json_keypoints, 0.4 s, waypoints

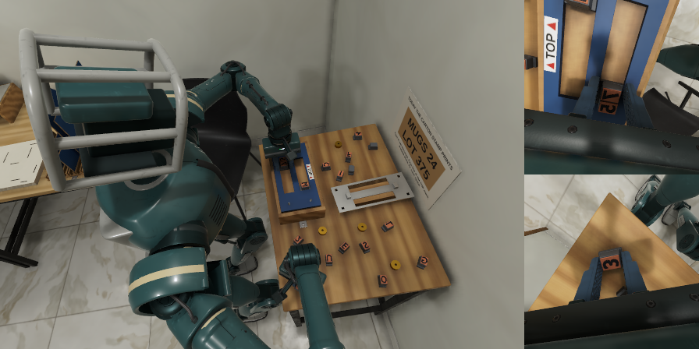R 274 -214 23, -7 -8 -99, -72 69 -1, 27. L 327 153 84, -1 -10 -99, -100 9 0, 34. Base. Camera 246 -364 856, 0 55 -84, 97 -22 -14
{"right": {"points": [282.5, -204.3, 142.2, 291.7, -230.0, 23.0, 257.3, -197.3, 22.7]}, "left": {"points": [328.5, 165.8, 203.5, 300.1, 155.7, 84.2, 353.9, 150.8, 84.1]}, "base": [0.0, 0.0, 0.000]}

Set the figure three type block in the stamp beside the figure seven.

{"right": {"points": [282.4, -204.4, 143.4, 286.8, -225.3, 24.1, 262.2, -201.9, 23.9]}, "left": {"points": [328.7, 165.7, 205.6, 300.3, 155.7, 86.3, 354.0, 150.8, 86.2]}}
